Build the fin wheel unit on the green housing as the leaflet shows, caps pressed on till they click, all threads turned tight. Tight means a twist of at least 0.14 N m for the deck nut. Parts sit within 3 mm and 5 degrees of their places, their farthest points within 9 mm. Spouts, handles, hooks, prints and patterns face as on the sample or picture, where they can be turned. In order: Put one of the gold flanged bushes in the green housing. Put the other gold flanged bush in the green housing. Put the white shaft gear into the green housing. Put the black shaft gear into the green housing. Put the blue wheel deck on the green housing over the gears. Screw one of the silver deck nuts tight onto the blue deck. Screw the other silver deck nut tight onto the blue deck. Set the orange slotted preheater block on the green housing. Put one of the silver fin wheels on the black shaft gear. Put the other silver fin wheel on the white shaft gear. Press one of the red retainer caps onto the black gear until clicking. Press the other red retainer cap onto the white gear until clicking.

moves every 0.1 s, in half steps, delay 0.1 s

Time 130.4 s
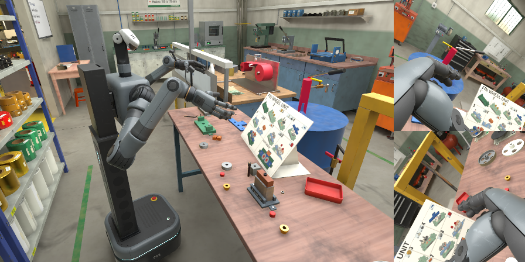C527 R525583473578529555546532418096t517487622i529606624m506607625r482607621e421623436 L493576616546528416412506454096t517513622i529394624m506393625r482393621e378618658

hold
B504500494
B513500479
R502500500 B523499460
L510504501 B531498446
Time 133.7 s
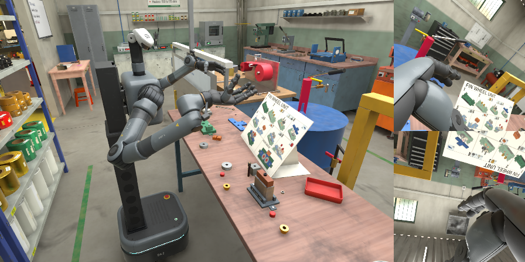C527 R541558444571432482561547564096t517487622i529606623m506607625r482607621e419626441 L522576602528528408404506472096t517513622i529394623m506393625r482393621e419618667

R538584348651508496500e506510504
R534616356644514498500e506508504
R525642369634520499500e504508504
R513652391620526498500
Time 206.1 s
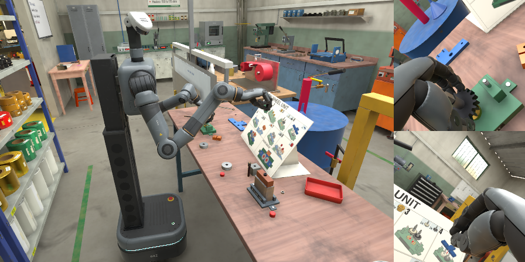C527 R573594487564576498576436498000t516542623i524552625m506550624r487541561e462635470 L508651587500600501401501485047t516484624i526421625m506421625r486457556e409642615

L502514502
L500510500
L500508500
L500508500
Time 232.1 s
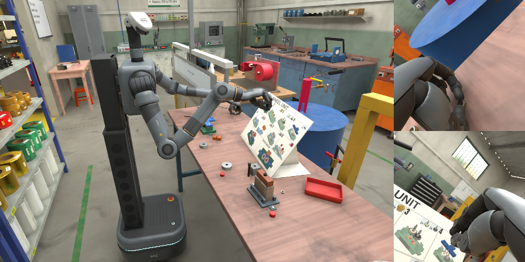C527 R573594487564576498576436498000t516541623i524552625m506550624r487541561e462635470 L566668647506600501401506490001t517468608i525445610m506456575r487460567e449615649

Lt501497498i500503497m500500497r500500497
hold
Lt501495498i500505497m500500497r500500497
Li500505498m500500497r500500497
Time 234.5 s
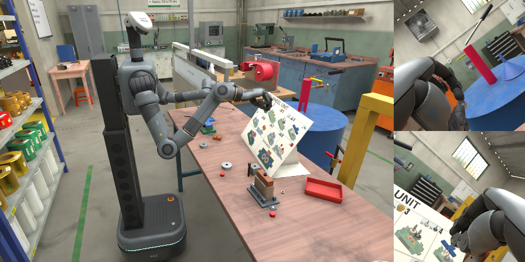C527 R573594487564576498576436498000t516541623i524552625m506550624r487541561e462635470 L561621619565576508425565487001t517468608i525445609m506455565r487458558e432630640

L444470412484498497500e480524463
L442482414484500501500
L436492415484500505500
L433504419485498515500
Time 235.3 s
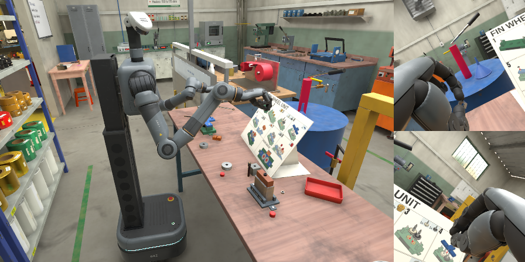C527 R573594487564576498576436498000t516541623i524552625m506550624r487541561e462635470 L534620583551586494417548471001t517468608i525445609m506455565r487458558e425640621

L443554456499498540500e498508464
L446564468501498540500e496506470
L451570479503498538500
R500500500 L460572491508496537500
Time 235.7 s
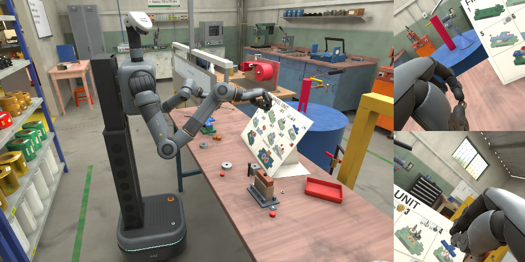C527 R573594487564576498576436498000t516541623i524552625m506550624r487541561e462635470 L521633575525597494408523469001t517468608i525445609m506455565r487458558e424642614

L468570500508498535500e502500500
L478556504506498528500e505498508
L485538507505498518500
L494518504
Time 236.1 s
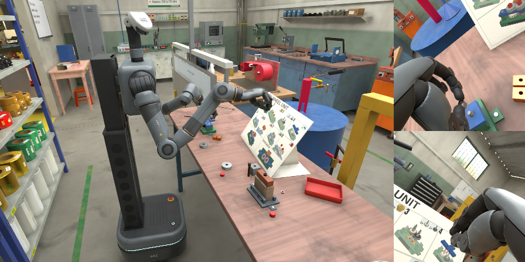C527 R573594487564576498576436498000t516541623i524552625m506550624r487541561e462635470 L514647575503600499405503468001t517468608i525445609m506455565r487458558e424642613

L498506500502500504500
L500500500
hold
hold
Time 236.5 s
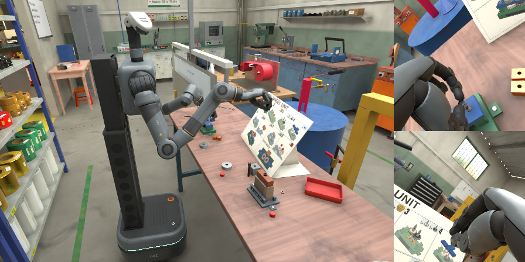C527 R573594487564576498576436498000t516541623i524552625m506550624r487541561e461635470 L513648575500600501405500468001t517468608i525445609m506455565r487458558e424642612

hold
L500506502498500498500
L500512502
L500514502
L500512500
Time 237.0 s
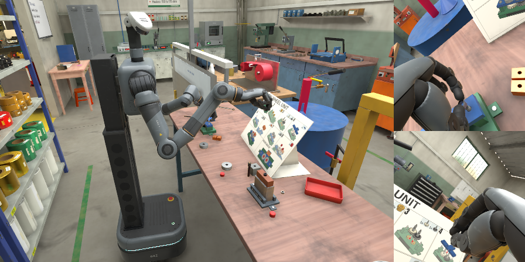C527 R573594487564576498576436498000t516541623i524552625m506550624r487541561e461635470 L513650575501600500405501468001t517468608i525445609m506455565r487458558e423642613

L500512500
L500510500
hold
L500502500
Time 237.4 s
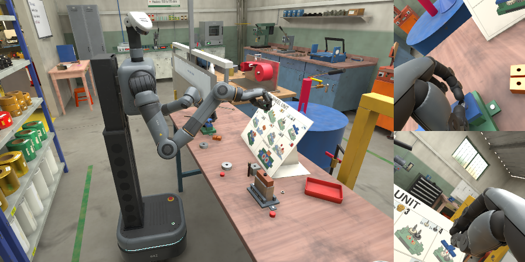C527 R573594487564576498576436498000t516541623i524552625m506550624r487541561e461635470 L513652575501600500405501468001t517468608i525445609m506455565r487458558e421642613

hold
hold
L498502500500506500500t502493497i500506496
L498500500500514500500t502491496i500508495r500500499
L498500500500524500500m500500499
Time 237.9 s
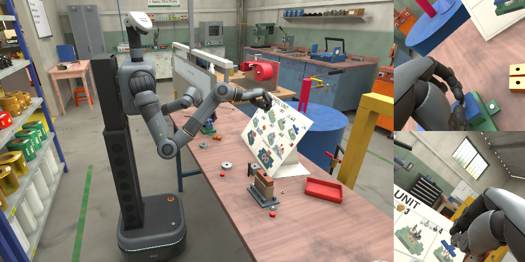C527 R573594487564576498576436498000t516541623i524552625m506550624r487541561e461635470 L513652575501600500404501471001t517468608i525445609m506455565r487458558e421642614

L498500498500536500500r500499499
L500500498500560500500r500499499
L500502498500582500500
L500502498500590500500
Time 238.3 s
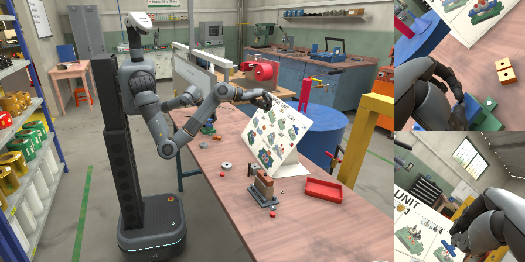C527 R573594487564576498576436498000t516541623i524552625m506550624r487541561e461635470 L513652575501600500400501506001t517467608i525445609m506455564r486457557e420640621

L500500498502588500500
L500500498500572500500
L498500498500552500500
L498500500500528500500
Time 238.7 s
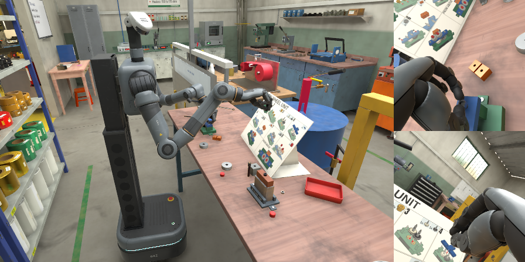C527 R573595487564576498576436498000t516541623i524552625m506550624r487541561e461635470 L514652574501600499420501560001t517467608i525444609m506455564r486457557e424634636

L498500502500510500500
hold
R498498502
Lt501494497i499507496
L498502502t501498499i500502499
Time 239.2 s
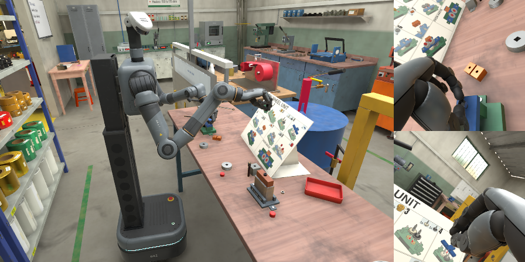C527 R573594487564576498576436498000t516541623i524552625m506550624r487541561e461635470 L514652574501600499425501566001t517467608i525444609m506455564r486457557e426632639

L498504498t500501500i500499500
L493502480t500502500
L494502466t500503500i500498500
R500502498 L515502489i500497500
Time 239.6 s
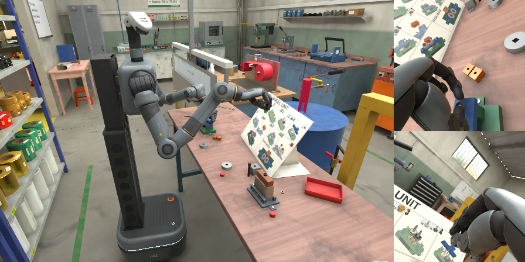C527 R573594488564576498576435498000t516541623i524552625m506550624r487541561e462635470 L513652572501600500425501566004t516470608i525444609m506455564r486457557e426632638

L534500524t501502499i500493500m500500502r500501501
L523500548t499501498m500501505r500501505
R506502500 L497502544t498500498m500500506r500503507
L467502508t499498500m500500506r500502507
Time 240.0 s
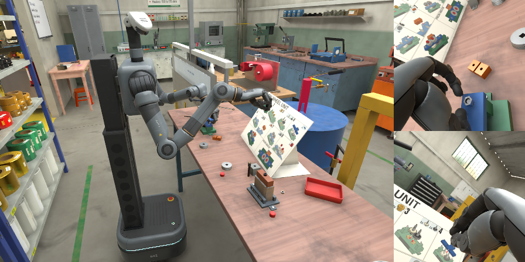C527 R573595487564577498577436498000t516541623i524552625m506550624r487541561e461635470 L516652577501600499425501566009t518472607i525437609m506456567r487458560e427631639

L456502473t498501501m500500505r500501505
R496496504 L477502454t498503501m500501504
L513500459t500501500i500502499
R504502500 L538500495t500499500m500500502r500500501
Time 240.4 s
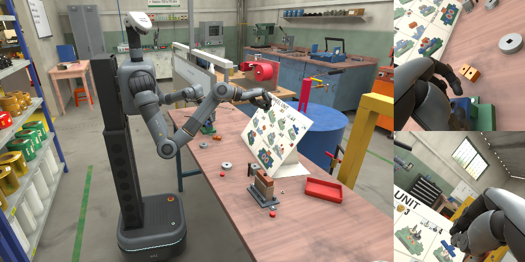C527 R573594487565576498576435498000t516541623i524552625m506550624r487541561e462635470 L511652571501600500425501566008t517471607i525436609m506456574r487460566e424632639

L542502533
L520500555
L500502560t493497500
L477504518t493497499
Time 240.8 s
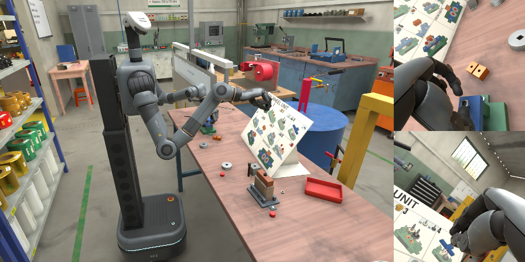C527 R572594486565576498576435498000t516541623i524552625m506550624r487541561e461635470 L515652577501600500425501566008t520472608i525437609m506456575r487460567e427631639

L464504473t497501500
L477506448t497504501
L503500454
R498500498 L532498494t500501500
